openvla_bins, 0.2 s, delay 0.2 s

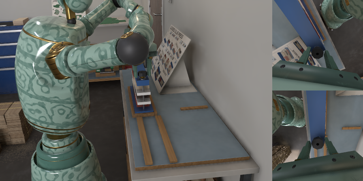R 25 -69 1113, 3 92 39, 96 -14 25, 46. L 2 -170 1347, 4 92 39, -79 -21 58, 46. Base. Camera 572, -5 -92 -39

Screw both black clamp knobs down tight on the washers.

128 128 128 124 49 94 107 128 128 128 125 49 95 107 128 128 128
